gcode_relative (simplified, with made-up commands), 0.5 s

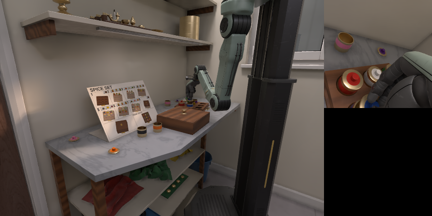R 234 -467 102, 0 0 -100, 28 -96 0, 6, tips 20 41 149, 31 65 150, 8 67 150, -14 52 67. Base. Camera 383 941 402, 6 -96 -27, -100 -6 0

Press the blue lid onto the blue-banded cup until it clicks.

G91 G1 X0.0 Y-0.1 Z-8.4 A2.1 B-1.9 C0.0 S0.0
